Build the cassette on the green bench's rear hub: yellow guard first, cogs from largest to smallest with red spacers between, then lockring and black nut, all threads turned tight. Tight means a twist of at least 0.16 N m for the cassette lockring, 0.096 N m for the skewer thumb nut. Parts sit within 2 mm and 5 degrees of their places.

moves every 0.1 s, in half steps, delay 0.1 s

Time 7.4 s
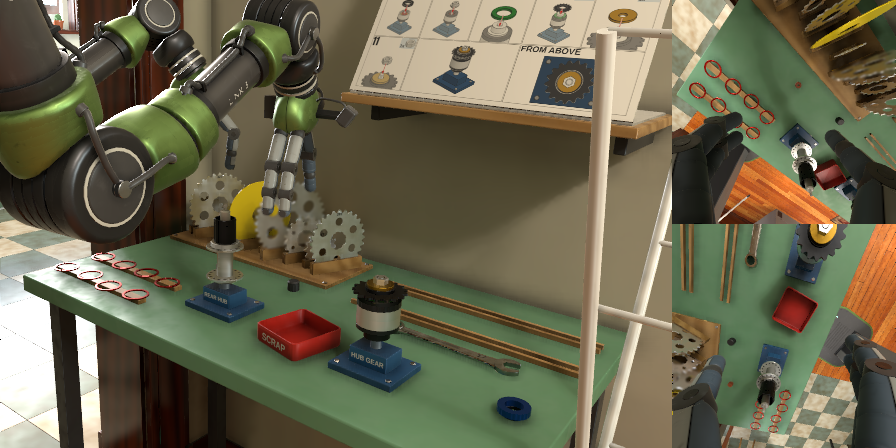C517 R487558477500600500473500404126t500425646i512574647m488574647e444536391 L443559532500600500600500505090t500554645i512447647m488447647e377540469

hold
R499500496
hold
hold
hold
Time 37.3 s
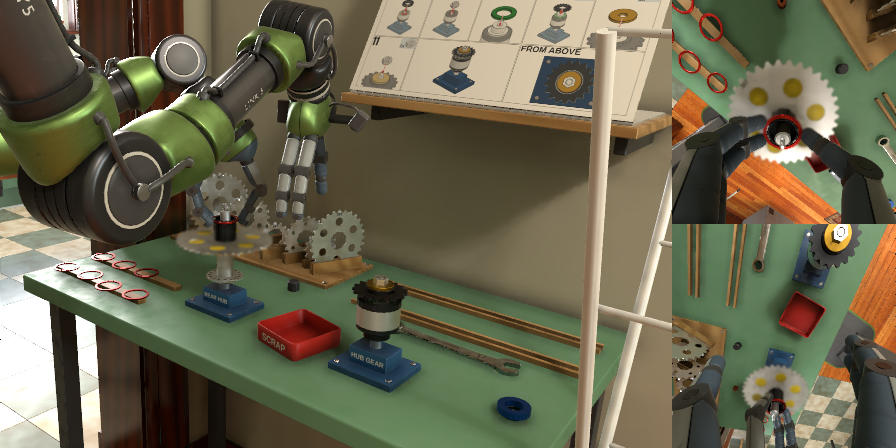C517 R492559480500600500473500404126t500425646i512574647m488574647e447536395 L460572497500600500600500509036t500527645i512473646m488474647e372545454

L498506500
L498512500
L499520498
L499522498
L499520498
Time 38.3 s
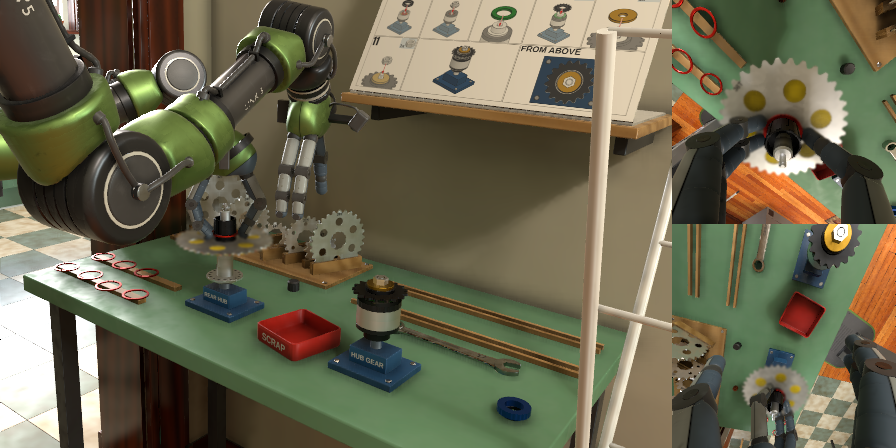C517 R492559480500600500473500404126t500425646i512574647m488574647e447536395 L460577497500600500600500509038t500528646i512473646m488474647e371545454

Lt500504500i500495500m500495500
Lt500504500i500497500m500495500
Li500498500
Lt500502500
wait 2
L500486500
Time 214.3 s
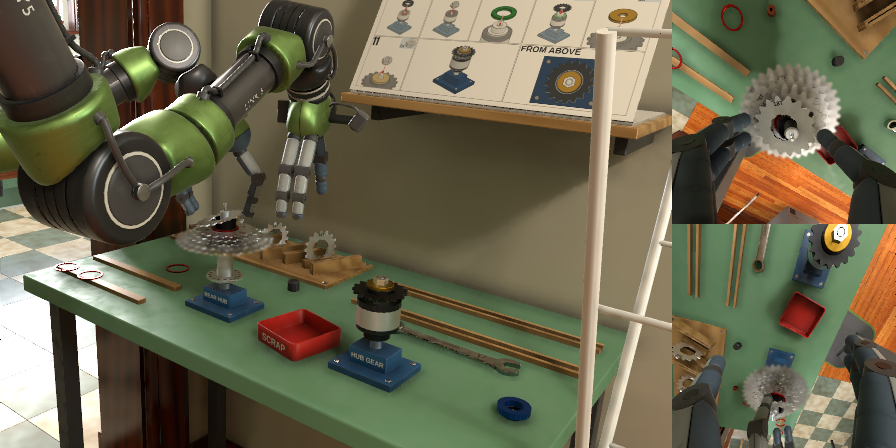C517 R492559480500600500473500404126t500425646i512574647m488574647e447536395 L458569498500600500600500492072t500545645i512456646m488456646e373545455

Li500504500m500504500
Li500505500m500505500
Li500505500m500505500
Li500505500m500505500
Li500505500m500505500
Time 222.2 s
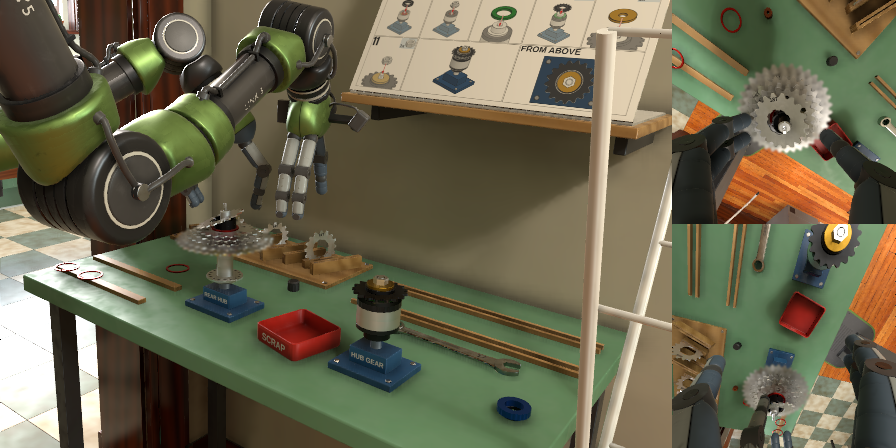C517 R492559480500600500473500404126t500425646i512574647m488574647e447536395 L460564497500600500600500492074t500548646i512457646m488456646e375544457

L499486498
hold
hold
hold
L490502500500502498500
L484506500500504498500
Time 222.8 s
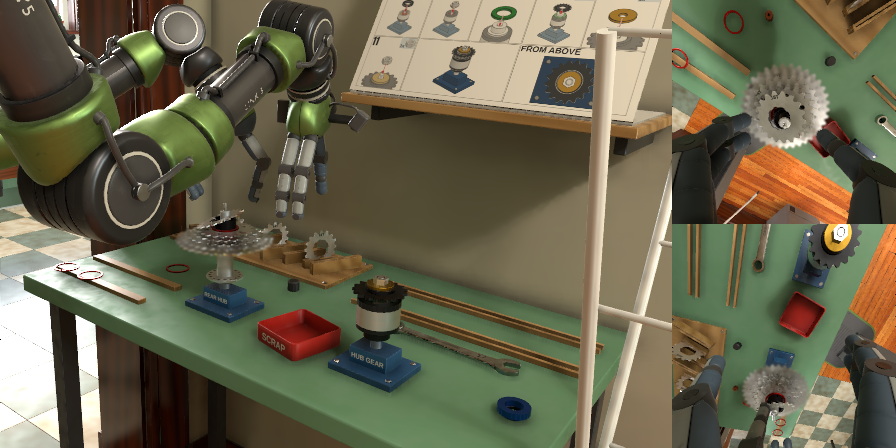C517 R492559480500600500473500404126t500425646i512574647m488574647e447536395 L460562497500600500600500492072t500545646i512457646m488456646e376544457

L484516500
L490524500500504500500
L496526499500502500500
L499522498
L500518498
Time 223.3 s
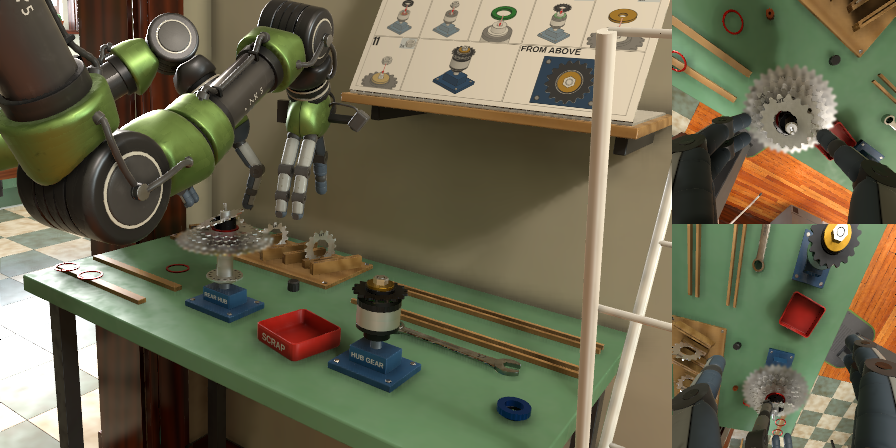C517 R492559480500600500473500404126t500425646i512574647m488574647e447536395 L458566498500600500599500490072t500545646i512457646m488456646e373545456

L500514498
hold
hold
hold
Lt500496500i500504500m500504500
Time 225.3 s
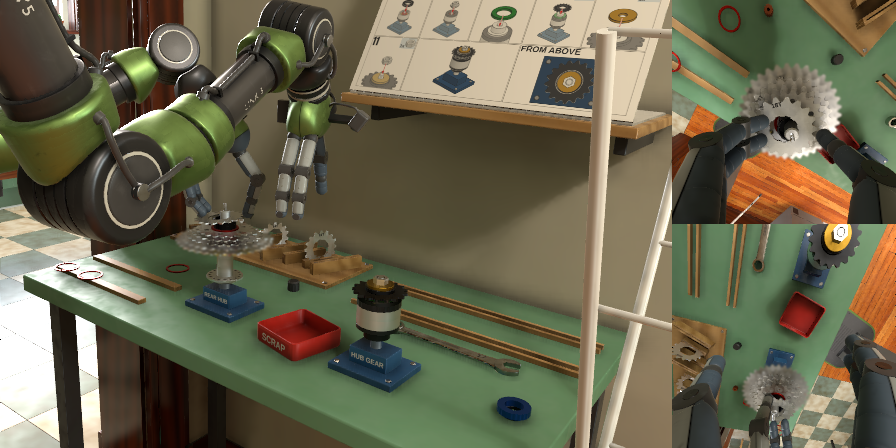C517 R492559480500600500473500404126t500425646i512574647m488574647e447536395 L458569498500600500599500490052t500544645i512476646m488475647e372545455

Li500505500m500505500
Li500505500m500505500
Li500505500m500505500
Li500505500m500505500
Li500505500m500505500
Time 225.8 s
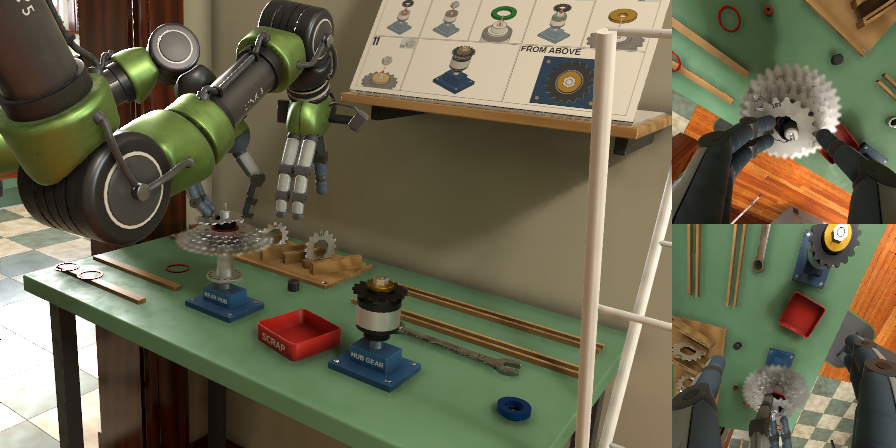C517 R492559480500600500473500404126t500425646i512574647m488574647e447536395 L458569498500600500599500490045t500544645i512483646m488482647e372545455

Li500505500m500505500
Li500505500m500505500
Li500505500m500505500
Li500505500m500505500
Li500505500m500505500
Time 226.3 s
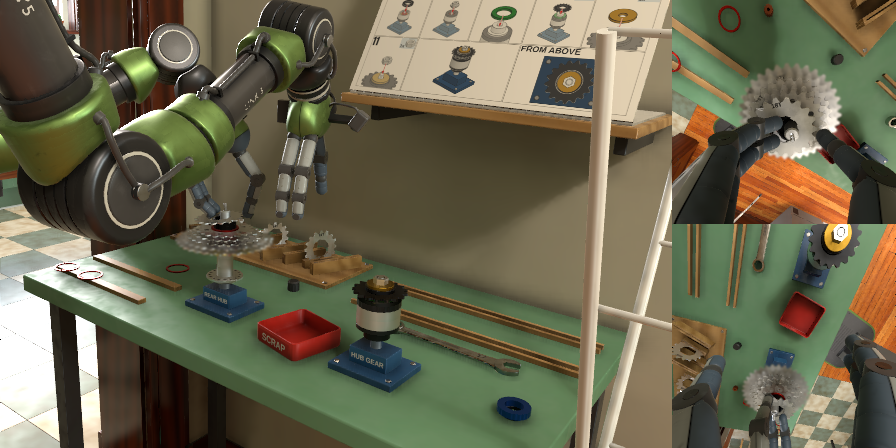C517 R492559480500600500473500404126t500425646i512574647m488574647e447536395 L458569498500600500599500490038t500544645i512490647m488490647e372545455

Lt500499500i500501500m500501500
Lt500495500i500502499m500502499
Lt500497500i500502500m500503500
Lt500495500
Lt500495500
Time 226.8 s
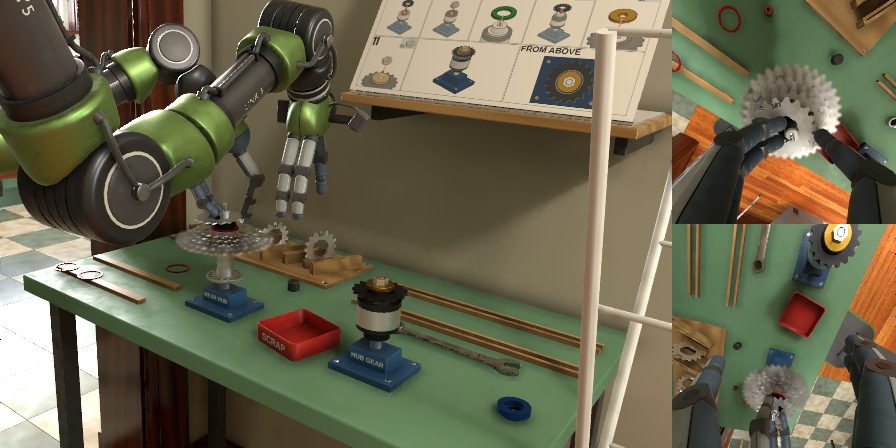C517 R492559480500600500473500404126t500425646i512574647m488574647e447536395 L458569498500600500599500490030t500542646i512495646m488494646e372545455

L499500498t500495500
Lt500495500
Lt500495500
Lt500495500
Lt500499500i500501500m500501500
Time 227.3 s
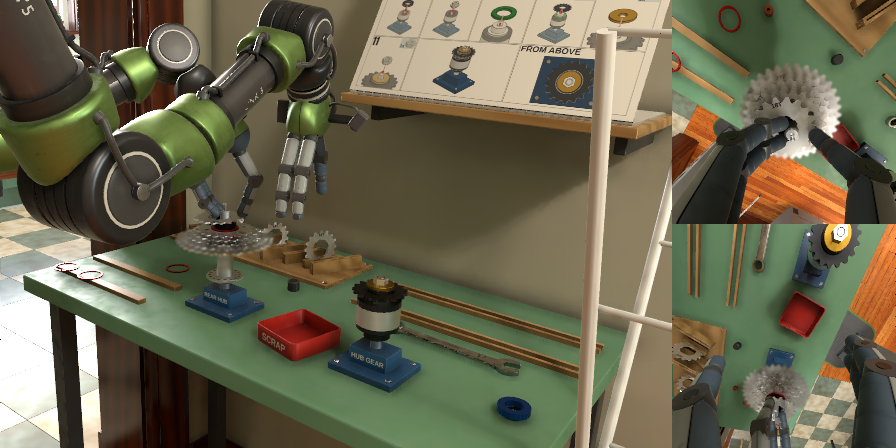C517 R492559480500600500473500404126t500425646i512574647m488574647e447536395 L458569498500600500599500490023t500536646i512496647m488496647e372545455

Lt500496499i500503498m500504498
Lt500496499
Lt500497499i500502499m500502499
L500498498
L502498499500498500500t500496500
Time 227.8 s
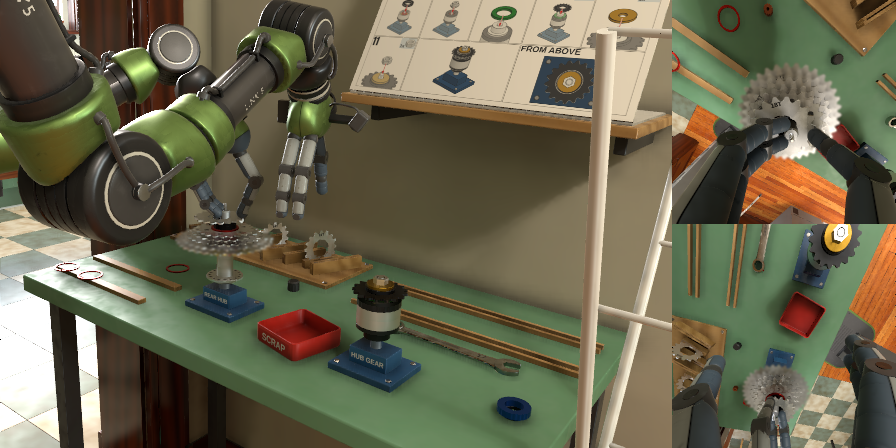C517 R492559480500600500473500404126t500425646i512574647m488574647e447536395 L458569498500600500599500490020t500535645i512498645m488498646e372545455

L505498497i500502500m500502500
L505500497t500495499i500503499m500503499
L507500498500498500500t500495499i500504498m500505498
L507500498i500505498
L507498498500496500500
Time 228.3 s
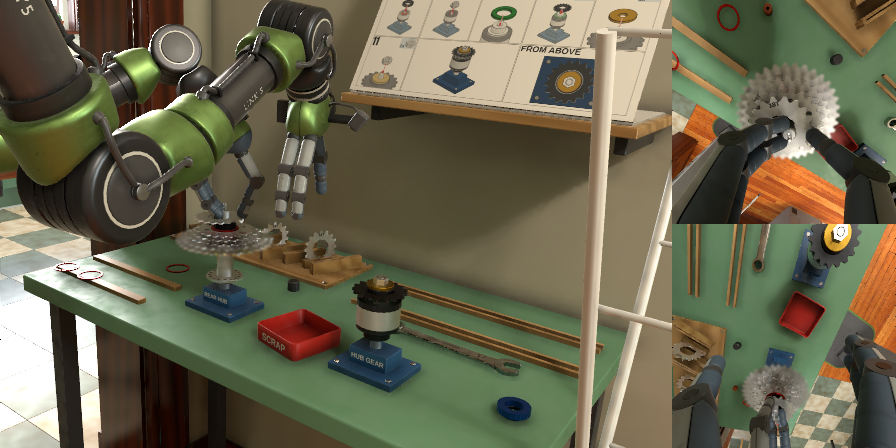C517 R492559480500600500473500404126t500425646i512574647m488574647e447536395 L459569497500600500600500491018t500532645i512497646m488498646e373545456

Li500506498
L503498497500500500500i500506498
L503500497500504500500
Li500505498m500507497
L503500497500500498500t500498500i500504498m500505498
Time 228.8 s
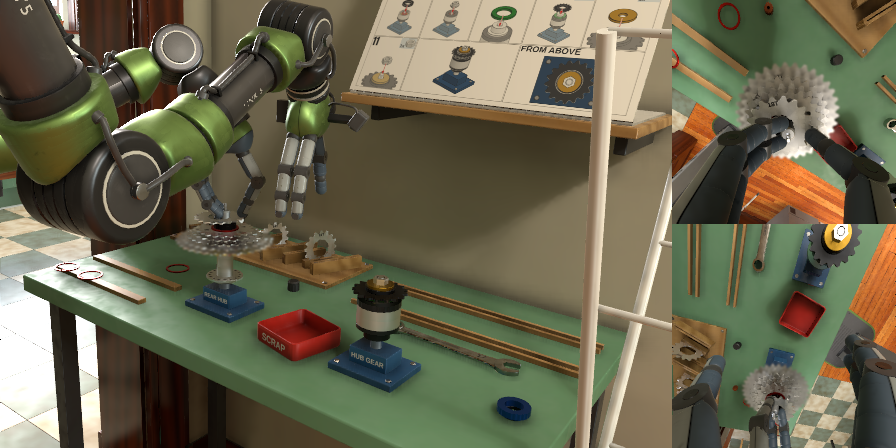C517 R492559481500600500473500404126t500425646i512574647m488574647e447536395 L459569497500600500600500492018t500532645i512496647m488497647e373545456

Lt500499500i500501499m500502499
Lt500501500i500499500m500499500
Lt500503500i500498500m500498500
Lt500504500i500497500m500497500
Lt500505500i500496500m500496500
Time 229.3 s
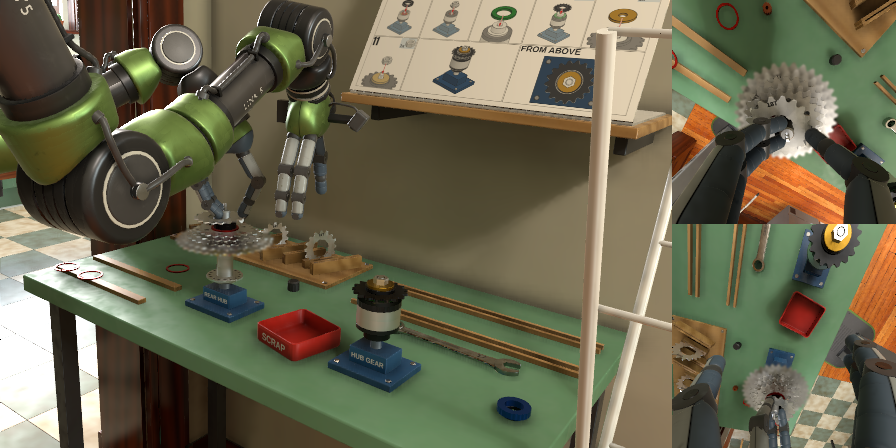C517 R492559480500600500473500404126t500425646i512574647m488574647e447536395 L459569497501600500600499492021t500532645i512494647m488495647e373545456

Lt500512500i500482499m500483499
L500498498t500519500i500464498m500464498
Lt500521501i500465499m500462498
Lt500512500m500473499
Lt500503500i500491500m500490500
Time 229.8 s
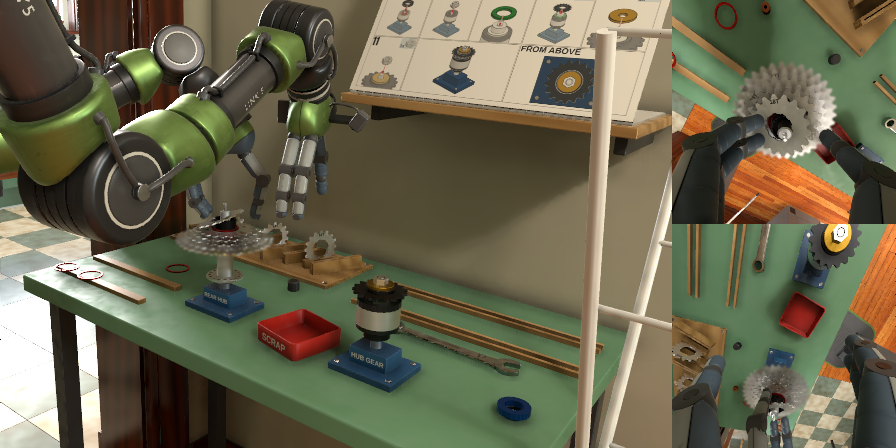C517 R492559480500600500473500404126t500425646i512574647m488574647e447536395 L460569497501600500600499491070t500552646i512464646m488465646e373545456

Lt500497500i500498501m500499501
Lt500495500i500501501
Lt500494500
Lt500493500
Lt500493500
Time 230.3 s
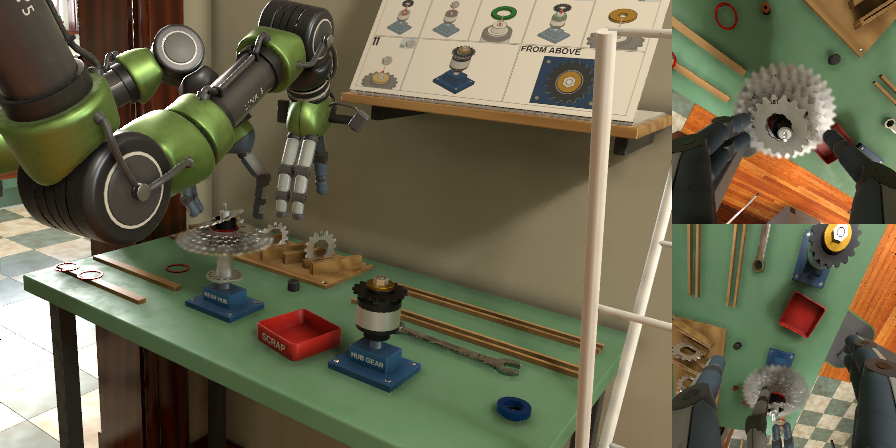C517 R492559480500600500473500404126t500425646i512574647m488574647e447536395 L460569497501600500600499492079t500551646i512456647m488456646e373545456

hold
hold
hold
L499492498
L499484498
L499472498
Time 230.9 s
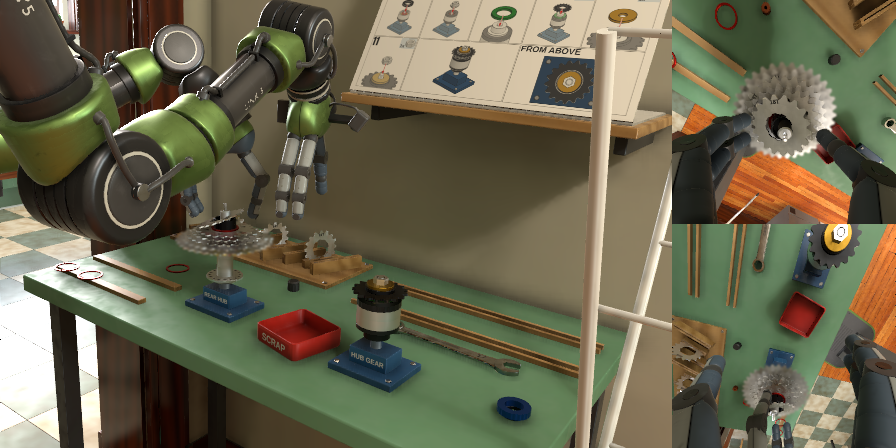C517 R492559480500600500473500404126t500425646i512574647m488574647e447536395 L460569497501600500600499492072t500545646i512456647m488456646e373545456

L499466498
L499468498
L499476498
L499486498
hold
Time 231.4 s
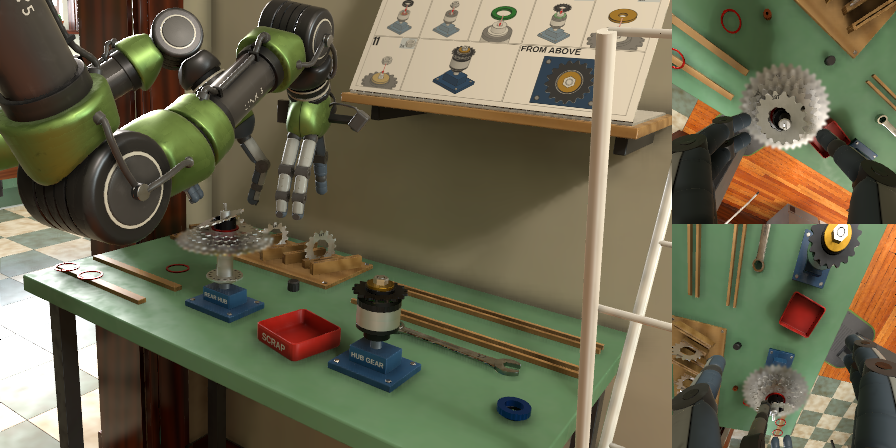C517 R492559480500600500473500404126t500425646i512574647m488574647e447536395 L460563497501600500600499491072t500545646i512456647m488456646e375544457

hold
hold
L498498500502508500500t500501500i500499500m500499500
L496500499502518499500
L494500501504534499500
L490502500505546497500
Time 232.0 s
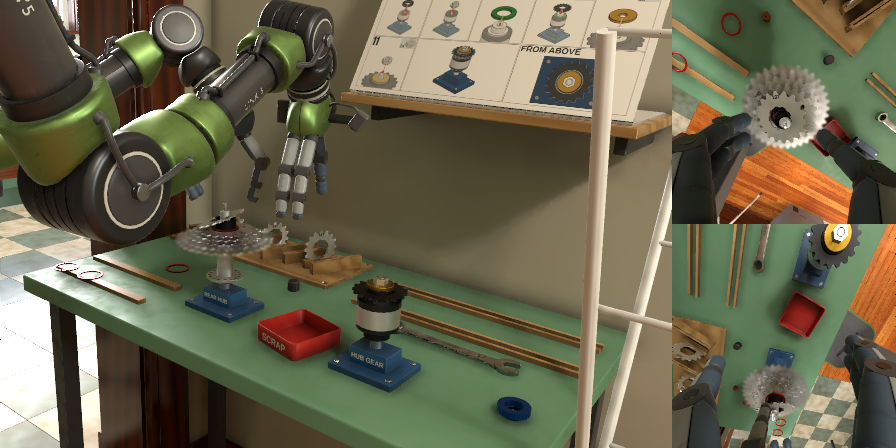C517 R492559480500600500473500404126t500425646i512574647m488574647e447536395 L460562497501600501599499487072t500545646i512456647m488456646e376544457

L490500500508556494500
L488500499506562491500
L487500501507564489500
L487500501506564485500
L487502501505562481500
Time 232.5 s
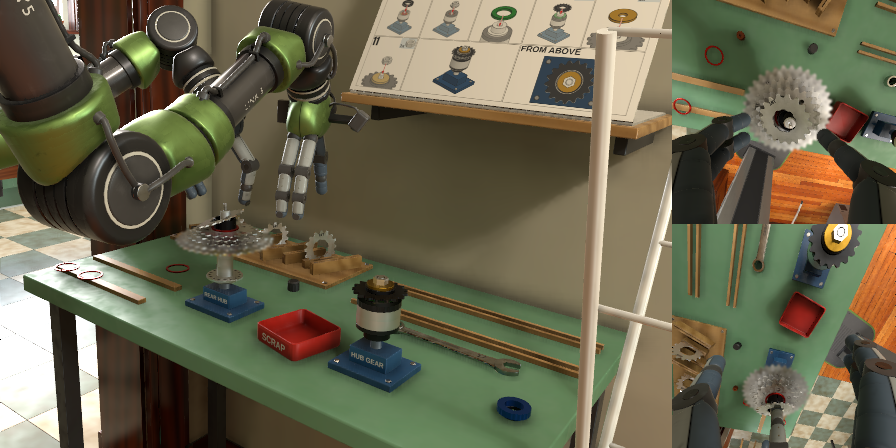C517 R492559480500600500473500404126t500425646i512574647m488574647e447536395 L457563498506600504586497449073t500545646i512456647m488455646e375544458

L487502501505562479500
L487502503504560476500
L487502501502558474500
L487502503500550473500
L489500502500542475500
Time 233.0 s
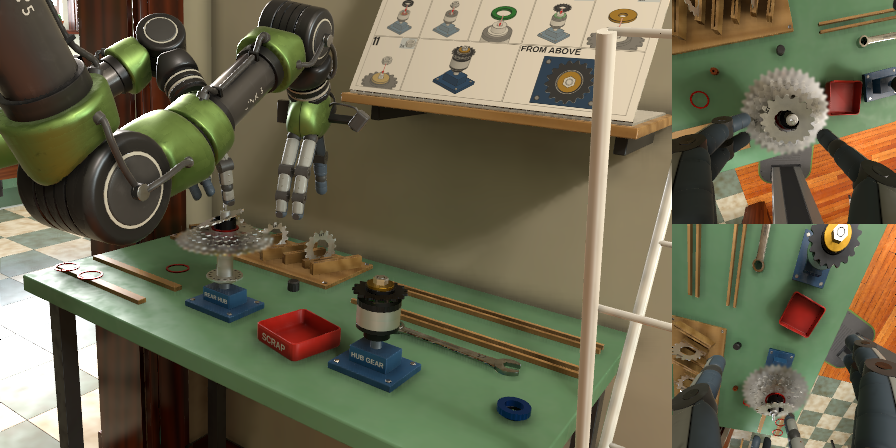C517 R492559480500600500473500404126t500425646i512574647m488574647e447536395 L455563498524597501553488416073t500546646i512456647m488455646e373544459

L492500500500532482500
L494500499501522488500
hold
hold
hold
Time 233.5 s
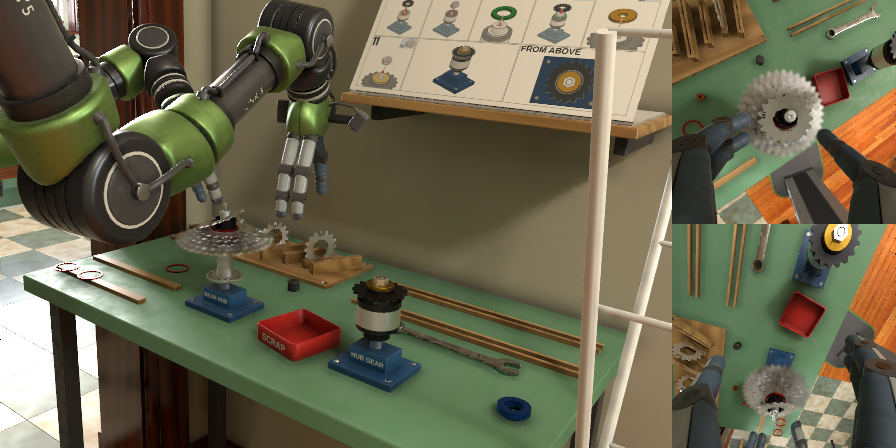C517 R492559480500600500473500404126t500425646i512574647m488574647e447536395 L454564499536593494530482406073t500546646i512456647m488455646e372544460

hold
L505510497498500500500
L509520496
L511528496
L509526496
L507524496500500502500
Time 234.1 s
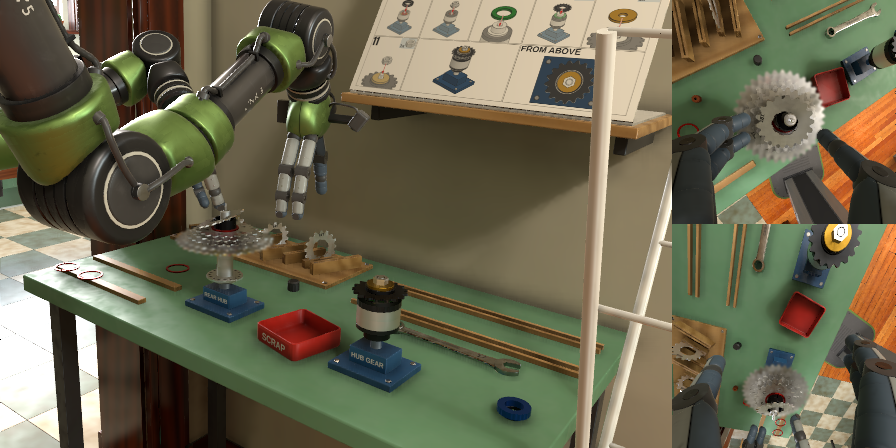C517 R492559480500600500473500404126t500425646i512574647m488574647e447536395 L455566499536593493530481406073t500546646i512456647m488455646e372544460

L505518495t500496500i500504500m500505500
L503510497t500495500i500505500
Li500505500m500505500
Lt500495500i500505500m500505500
Lt500495500i500505500m500505500
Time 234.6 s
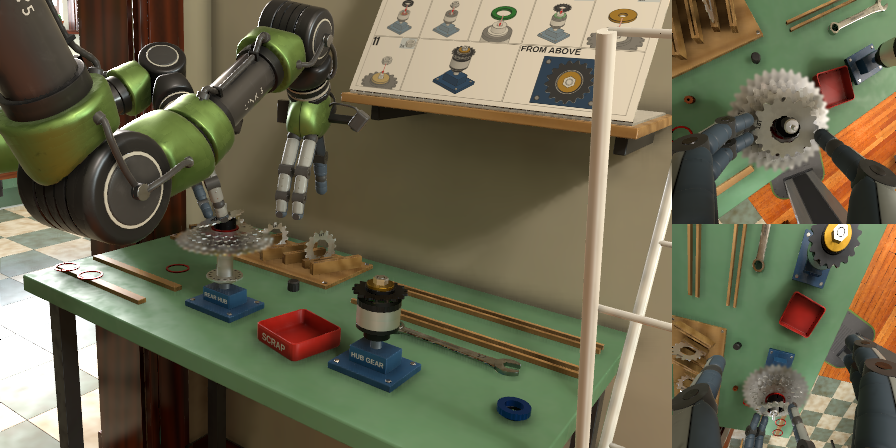C517 R492559480500600500473500404126t500425646i512574647m488574647e447536395 L457570498535593493530481406065t500542646i512459647m488459646e372544460

Lt500495500i500505500m500505500
Lt500495500i500500499m500505500
Lt500499500i500499500m500505500
L500500498m500505500
Lt500496499i500504500m500503500
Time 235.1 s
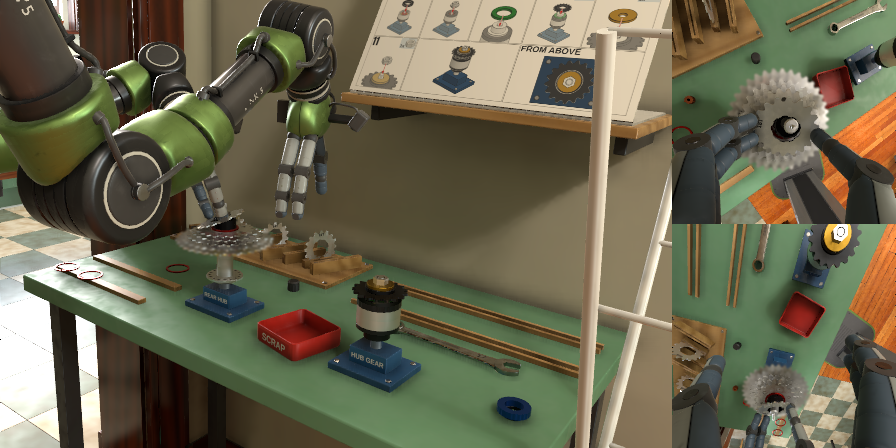C517 R492559480500600500473500404126t500425646i512574647m488574647e447536395 L457570498535593493530481406057t500538646i512463646m488465647e372544460

Lt500491498i500507499m500506499
Lt500487498i500510499m500508499
hold
hold
hold
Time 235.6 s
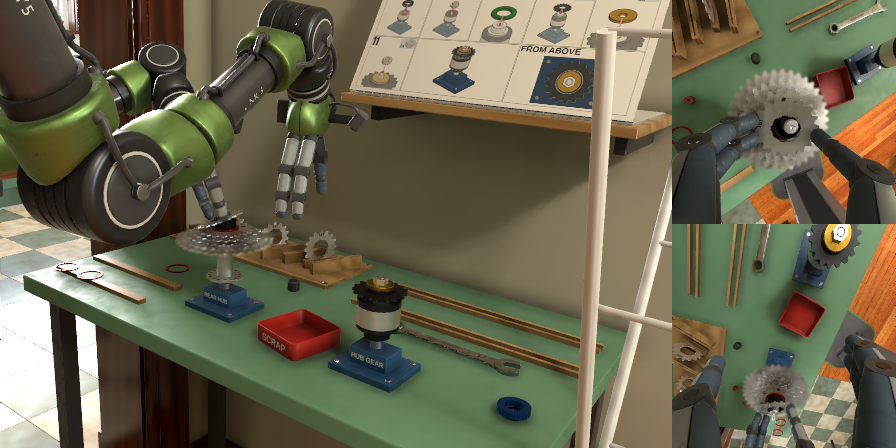C517 R492559480500600500473500404126t500425646i512574647m488574647e447536395 L457570498535593493530481406056t500538645i512464646m488465647e373544460

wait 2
L499498498
L500496498501500504500
L503492497502494511500
L507490496504488519500
L510488494504478526500
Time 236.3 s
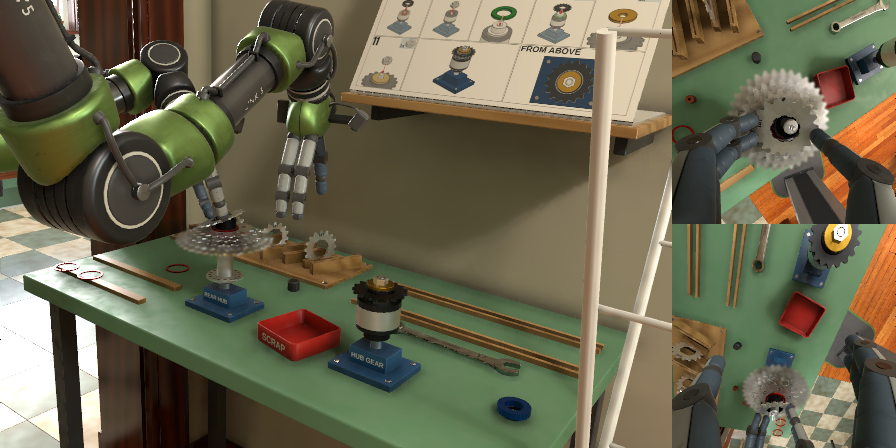C517 R492559480500600500473500404126t500425646i512574647m488574647e447536395 L457570498533594493531482407056t500537645i512464647m488464647e373544460

L512488495503472532500
L512488493502464533500
L512490495500458533500
L509492496499452531500
L507494496498450526500
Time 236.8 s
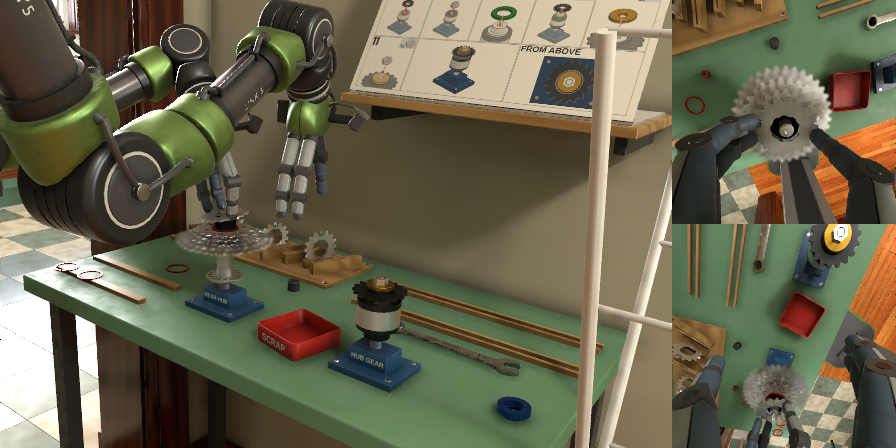C517 R492559480500600500473500404126t500425646i512574647m488574647e447536395 L459568498512599500554493416056t500537645i512464647m488464647e379543462

L505496497498448516500
L501496496498446508500
L499498498500446502500
L499498498500450500500
L499500498500466498500
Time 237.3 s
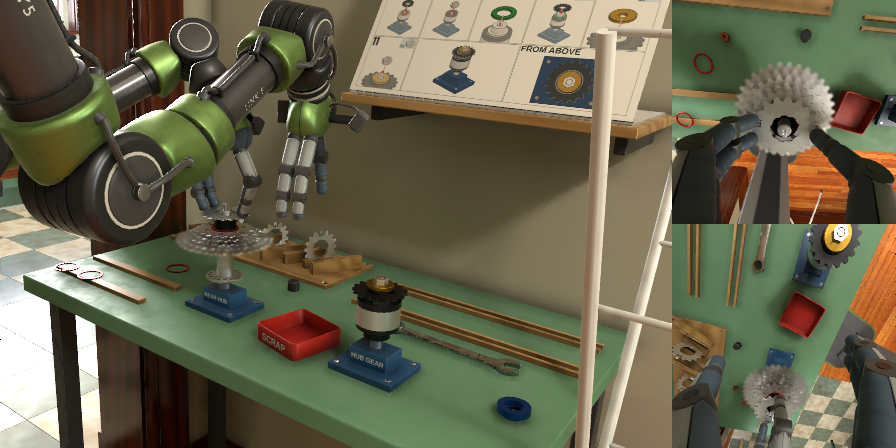C517 R492559480500600500473500404126t500425646i512574647m488574647e447536395 L460567497499600499580500440056t500537645i512464647m488464647e380543461

hold
hold
hold
L499498498
hold
hold
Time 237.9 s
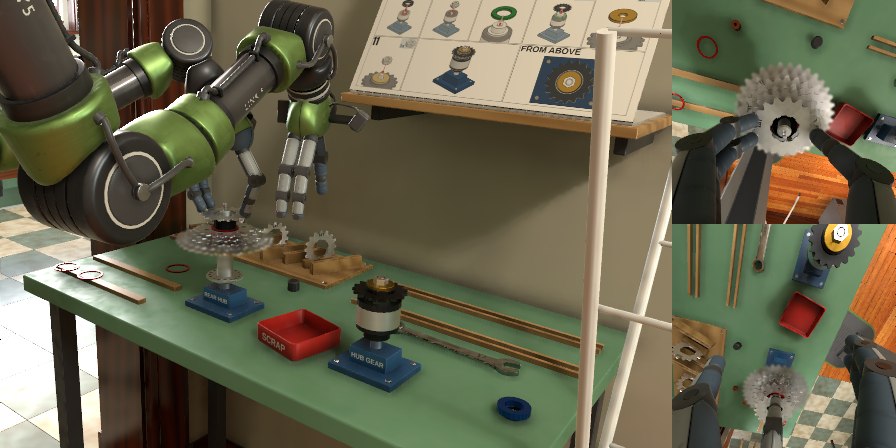C517 R492559480500600500473500404126t500425646i512574647m488574647e447536395 L460568497500600499590500456056t500537645i512464647m488464647e378544460

hold
L499498498
hold
L499498498
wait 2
L497502497501500502500
L497506497
L497508497
L499506498
L500504500
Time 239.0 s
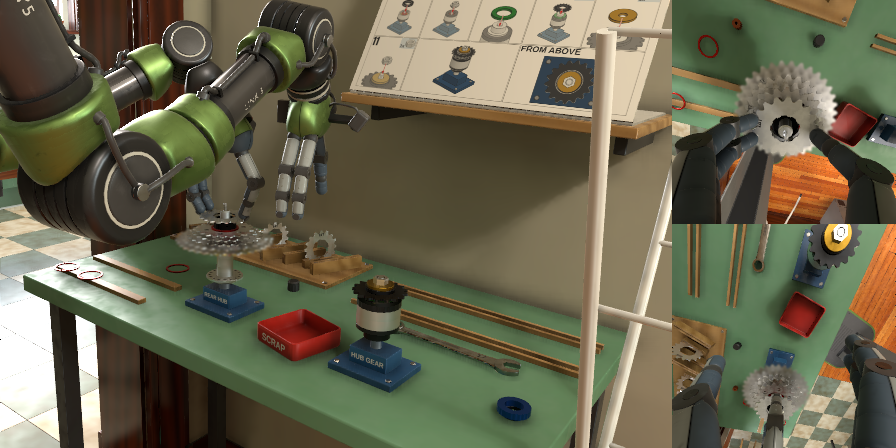C517 R492559480500600500473500404126t500425646i512574647m488574647e447536395 L459569497499600500590501456056t500537645i512464647m488464647e377544459

L500504500
L498502500
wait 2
L499498496
hold
L499500498
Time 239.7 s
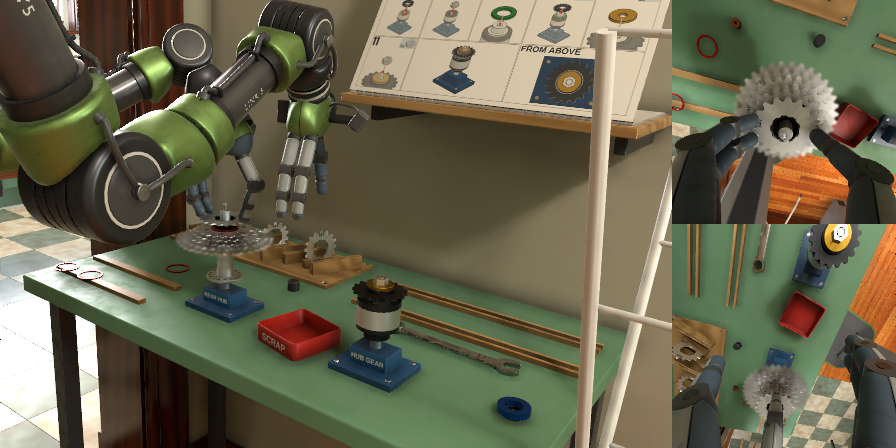C517 R492559480500600500473500404126t500425646i512574647m488574647e447536395 L460570497499600500590501456056t500537645i512464647m488464647e377544459

L499502498
hold
L499502498
hold
hold
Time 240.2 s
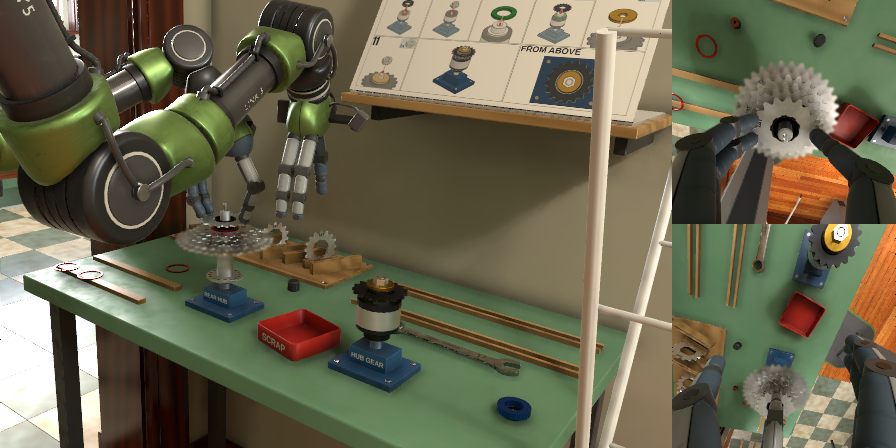C517 R492559480500600500473500404126t500425646i512574647m488574647e447536395 L460570497499600500590501456056t500537645i512464647m488464647e377544459

hold
L499504498
L499508498
L499512498
L499510498t500489498
L499506498t500493499i500505499m500505499
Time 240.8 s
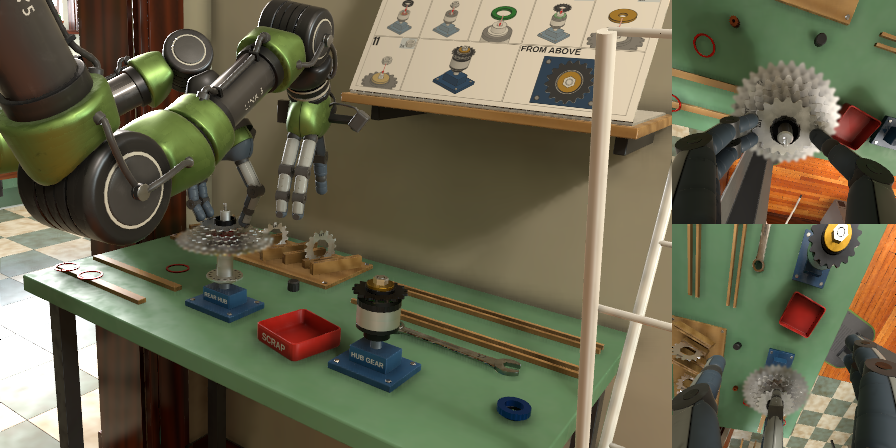C517 R492559480500600500473500404126t500425646i512574647m488574647e447536395 L460572497499600500590501456056t500537645i512464647m488464647e377544459

Lt500502500i500497500m500497500
L499500498t500508500i500492500m500492500
Lt500509500i500491500m500491500
Li500494500
Lt500503500m500497500
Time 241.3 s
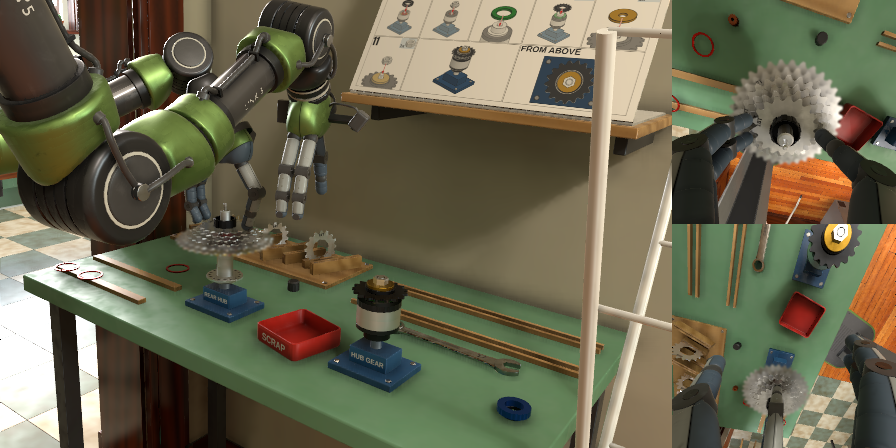C517 R492559480500600500473500404126t500425646i512574647m488574647e447536395 L459573497499600500590501456070t500544645i512457647m488457647e376544459

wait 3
L499496498
L499486498
L499472498
L499456498
L499448498
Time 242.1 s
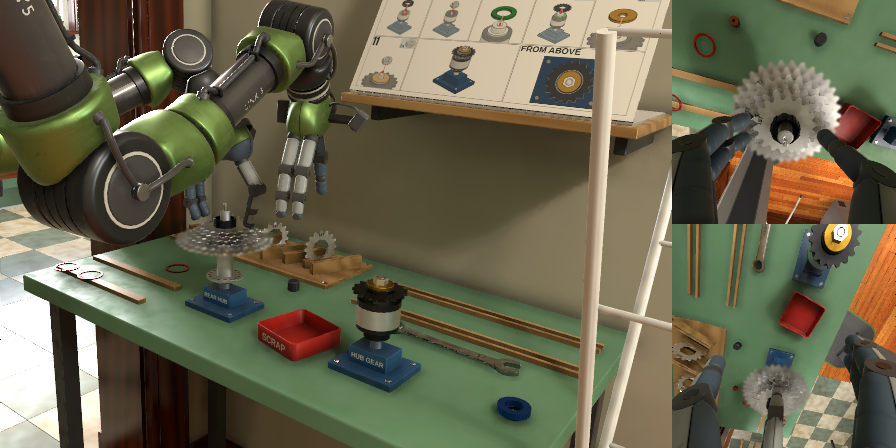C517 R492559480500600500473500404126t500425646i512574647m488574647e447536395 L459571497499600500590501456073t500546645i512456647m488455647e377544459

L499452498
L500462498
hold
L499490498
hold
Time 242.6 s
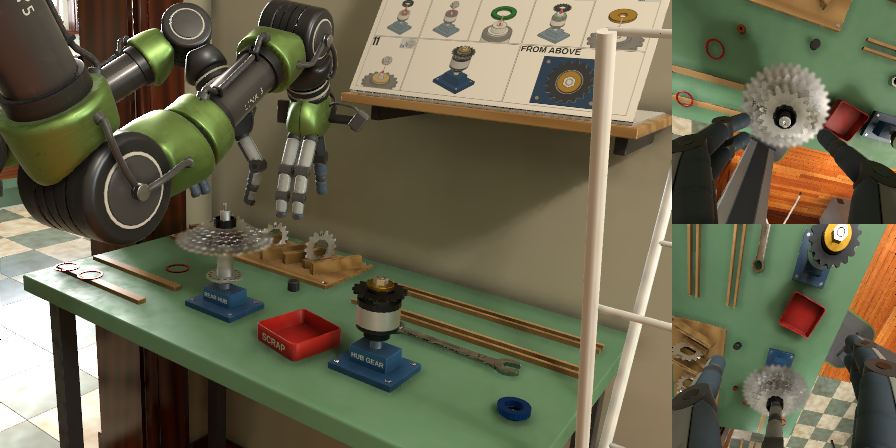C517 R492559480500600500473500404126t500425646i512574647m488574647e447536395 L460562497499600500590501456073t500546645i512456647m488455647e380543461

hold
hold
L487492503501494496500t500491500i500508500m500508500
L473488510504488493500t500498500i500501500m500501500
L444482519508474485500t500494500i500504500m500504500
L417482529510460484500t500495500i500505500m500505500
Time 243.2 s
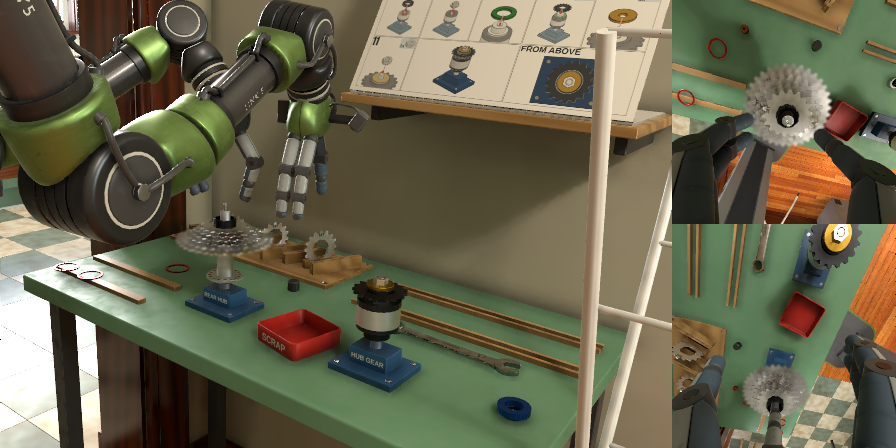C517 R492559480500600500473500404126t500425646i512574647m488574647e447536395 L458561498501600501591499458065t500541645i512459647m488459647e378543460

L397502537508450485500i500505500
L387526541502444492500t500496500i500505500m500505500
L387550543499442498500i500502500m500502500
L391564544495442503500t500493499i500505499m500505499
L393570542493444504500t500498500i500502500m500502500
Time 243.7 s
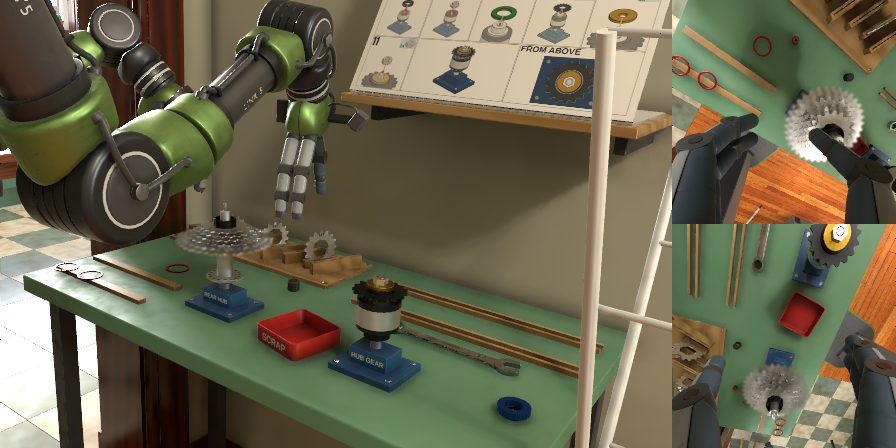C517 R491559480500600500473500404126t500425646i512574647m488574647e447536395 L437563506508600506599492493055t500536645i512464647m488464647e361546448

L394572540493444504500t500495499i500505499m500505499
L394572540493442504500t500502500i500500501m500500499
L392572540495442505500i500499500m500499500
L392572540495442505500
L394572540497442505500
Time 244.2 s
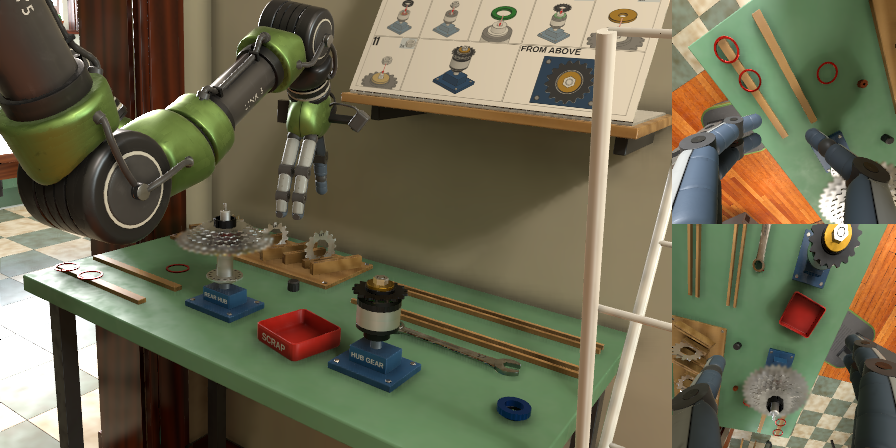C517 R492559480500600500473500404126t500425646i512574647m488574647e447536395 L417577514504600503595495531048t500532645i512468647m488468646e353545435

L398570541497444503500
L402568538499446504500
L414558533499454504500
L428548526499462504500
L448534518499474504500
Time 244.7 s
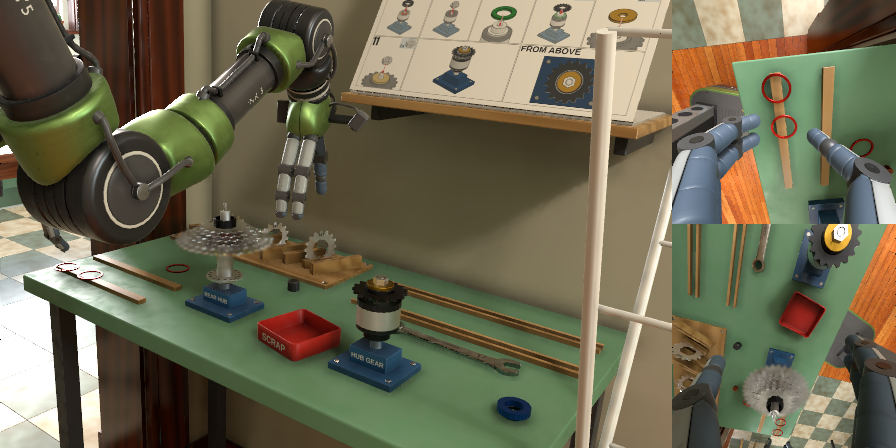C517 R492559480500600500473500404126t500425646i512574647m488574647e447536395 L392594524501600500572499570051t500534645i512466647m488466647e354544429

L466522512500484502500
L482510506
L491504502502496500500
hold
hold
